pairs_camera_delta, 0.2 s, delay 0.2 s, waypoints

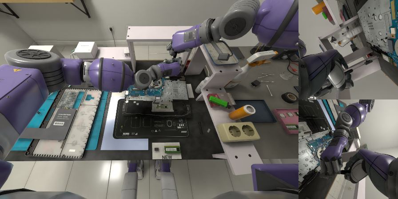R 122 -213 446, 1 -15 99, -100 1 1, 7, tips 13 36 123, 23 58 124, 6 59 124, -10 43 56. L 125 -196 500, 29 -78 56, -96 -23 17, 9, tips 17 -30 107, 18 -63 108, 7 -43 74, -10 -40 66. Base. Head 0 63. Camera 502, 0 -46 -89

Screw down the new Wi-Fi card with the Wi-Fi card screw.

R: position x=-2 y=+4 z=+3 rotation rx=-0.1 ry=+11.0 rz=+22.5 grip=-7 thumb thumb_x=+7 thumb_y=+20 thumb_z=-8 index index_x=-2 index_y=-10 index_z=-3 middle middle_x=+0 middle_y=-7 middle_z=-3 ring ring_x=+0 ring_y=+0 ring_z=+0 | L: position x=+0 y=+1 z=+0 rotation rx=+0.0 ry=-0.2 rz=+0.1 grip=+1 index index_x=+0 index_y=+0 index_z=+0 middle middle_x=+0 middle_y=+0 middle_z=+0 ring ring_x=+0 ring_y=+0 ring_z=+0 | base forward=-1 left=+0 turn_left=+0.0 | head pan=+0.0 tilt=-0.1
